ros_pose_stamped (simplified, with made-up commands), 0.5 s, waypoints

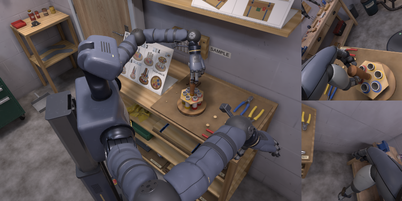R 505 -328 305, 0 0 -100, 100 0 0, 96, tips 15 -12 123, 21 106 124, 4 106 125, -13 107 122, -28 104 102. L 511 197 219, -1 -1 -100, 21 98 -1, 26, tips 15 -25 125, 25 -66 126, 6 -66 125, -10 -42 56, -22 -42 51. Base. Camera 113 -656 1004, 13 70 -70, 96 -27 -9
right_pose: {position: {x: 0.5055, y: -0.3285, z: 0.3053}, orientation: {x: -0.707, y: -0.707, z: 0.000, w: 0.000}}
right_gripper: {position: 0.0960}
right_thumb: {thumb_x: 0.0149, thumb_y: -0.0120, thumb_z: 0.1231}
right_index: {index_x: 0.0211, index_y: 0.1056, index_z: 0.1242}
right_middle: {middle_x: 0.0040, middle_y: 0.1063, middle_z: 0.1253}
right_ring: {ring_x: -0.0125, ring_y: 0.1067, ring_z: 0.1216}
right_little: {little_x: -0.0281, little_y: 0.1044, little_z: 0.1022}
left_pose: {position: {x: 0.5113, y: 0.1968, z: 0.2194}, orientation: {x: -0.106, y: -0.994, z: 0.003, w: 0.002}}
left_gripper: {position: 0.0262}
left_thumb: {thumb_x: 0.0155, thumb_y: -0.0247, thumb_z: 0.1245}
left_index: {index_x: 0.0245, index_y: -0.0659, index_z: 0.1260}
left_middle: {middle_x: 0.0058, middle_y: -0.0658, middle_z: 0.1252}
left_ring: {ring_x: -0.0100, ring_y: -0.0423, ring_z: 0.0561}
left_little: {little_x: -0.0218, little_y: -0.0415, little_z: 0.0509}
base: {forward: 0.0000, left: 0.0000, turn_left: 0.000}

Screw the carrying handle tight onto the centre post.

right_pose: {position: {x: 0.5044, y: -0.3282, z: 0.3059}, orientation: {x: -0.707, y: -0.707, z: 0.000, w: 0.000}}
left_pose: {position: {x: 0.5108, y: 0.1973, z: 0.2199}, orientation: {x: 0.311, y: -0.950, z: 0.001, w: 0.002}}
left_gripper: {position: 0.0379}
left_thumb: {thumb_x: 0.0152, thumb_y: -0.0200, thumb_z: 0.1245}
left_index: {index_x: 0.0235, index_y: -0.0733, index_z: 0.1259}
left_middle: {middle_x: 0.0058, middle_y: -0.0728, middle_z: 0.1251}
left_ring: {ring_x: -0.0100, ring_y: -0.0413, ring_z: 0.0601}
left_little: {little_x: -0.0218, little_y: -0.0406, little_z: 0.0539}
